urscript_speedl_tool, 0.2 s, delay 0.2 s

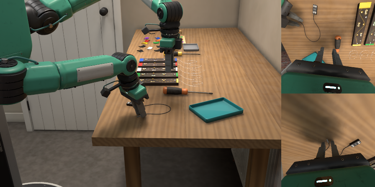R -20 525 989, 24 96 17, -58 0 82, 20. L 95 403 1119, -1 100 0, 31 0 95, 29. Camera 541, -2 41 91, 100 4 0

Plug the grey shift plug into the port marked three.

speedl(in_tool([-0.009, 0.002, -0.005, 0.00, 0.00, 0.00]), a=5) # right
rq_move(209) # right
speedl(in_tool([0.000, 0.000, 0.000, 0.00, 0.00, 0.00]), a=5) # left
rq_move(188) # left
